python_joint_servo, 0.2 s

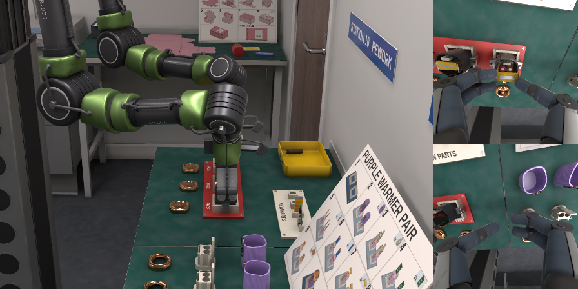R joints 21 -2 102 42 -110 80, 434 -279 128, 3 3 -100, -2 -100 -3, 16, tips 0 -18 129, 12 16 130, -12 16 130. L joints -35 7 87 35 -71 121, 433 -102 102, 0 -3 -100, 1 -100 3, 26, tips 0 22 129, 12 -21 131, -12 -21 131. Torso joints 741. Base. Camera 410 -1378 706, 0 92 -39, 100 1 1
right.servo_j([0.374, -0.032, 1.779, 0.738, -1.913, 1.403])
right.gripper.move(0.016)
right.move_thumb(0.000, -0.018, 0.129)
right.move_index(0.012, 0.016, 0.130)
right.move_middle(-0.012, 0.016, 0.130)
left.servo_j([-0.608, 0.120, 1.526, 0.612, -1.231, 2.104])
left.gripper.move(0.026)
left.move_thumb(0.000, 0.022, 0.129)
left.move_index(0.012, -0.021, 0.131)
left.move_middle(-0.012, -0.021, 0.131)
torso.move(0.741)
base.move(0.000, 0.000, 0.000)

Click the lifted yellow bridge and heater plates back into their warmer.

right.gripper.move(0.017)
right.move_thumb(0.000, -0.017, 0.129)
left.servo_j([-0.608, 0.119, 1.516, 0.614, -1.222, 2.097])
left.gripper.move(0.012)
left.move_thumb(0.000, -0.002, 0.113)
left.move_index(0.012, -0.002, 0.121)
left.move_middle(-0.012, -0.002, 0.120)
